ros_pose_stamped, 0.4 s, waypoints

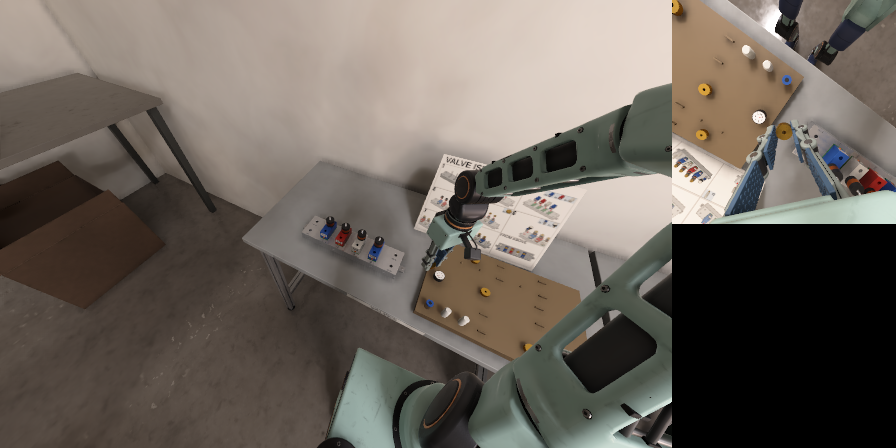R 406 43 127, 0 -1 -100, -70 71 0, 25. Base. Head 24 50. Camera -10 166 694, 59 26 -77, 40 -92 0
pose: {position: {x: 0.4065, y: 0.0434, z: 0.1270}, orientation: {x: 0.379, y: -0.925, z: 0.003, w: 0.002}}
gripper: {position: 0.0252}
base: {forward: 0.0000, left: 0.0000, turn_left: 0.000}
head: {pan: 0.413, tilt: 0.874}

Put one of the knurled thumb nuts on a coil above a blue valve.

pose: {position: {x: 0.4419, y: 0.1491, z: 0.1277}, orientation: {x: 0.573, y: -0.820, z: 0.002, w: 0.000}}
gripper: {position: 0.0169}
base: {forward: -0.0001, left: -0.0002, turn_left: 0.000}
